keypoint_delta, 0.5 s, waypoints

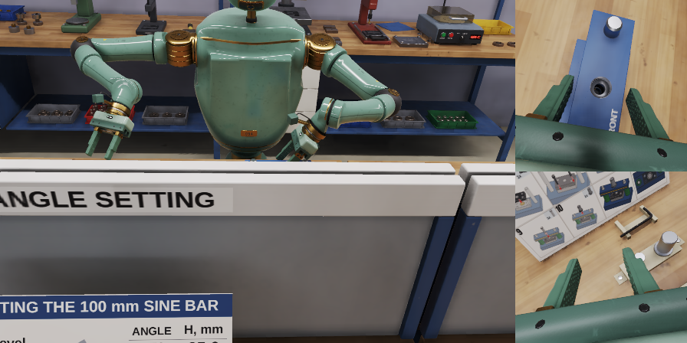R -427 663 1129, -27 61 -75, -94 0 34, 53. L 98 688 1150, -61 79 -3, -5 0 100, 67. Base. Camera 806, 2 53 85, 100 -4 0

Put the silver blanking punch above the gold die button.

R473537481425507521465507554 L588473524469485453514485461 B500500500
